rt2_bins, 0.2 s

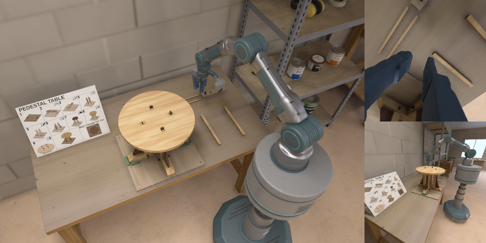R 672 98 931, 0 0 -100, -93 -37 0, 24. Base. Camera -401 778 2247, 55 -29 -79, -44 -90 2

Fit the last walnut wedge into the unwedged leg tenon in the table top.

0 148 104 99 127 129 104 187 128 128 128
